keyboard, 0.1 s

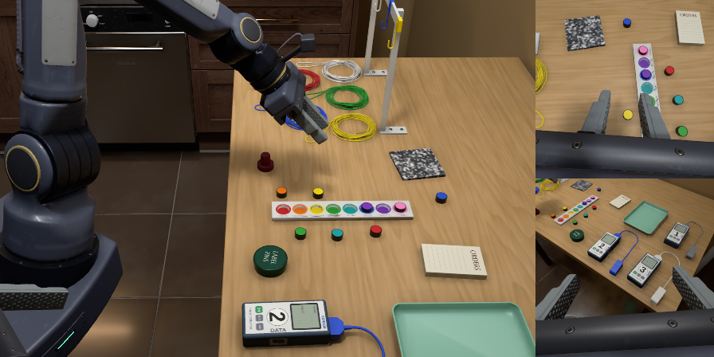R -172 461 329, 69 56 46, 62 -12 -78, 110. L 96 619 879, 65 75 -7, -12 1 -99, 33. Camera 766, 0 64 77, 100 0 0

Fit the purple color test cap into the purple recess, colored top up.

L> d18 f11 s12 k1 q3 j2
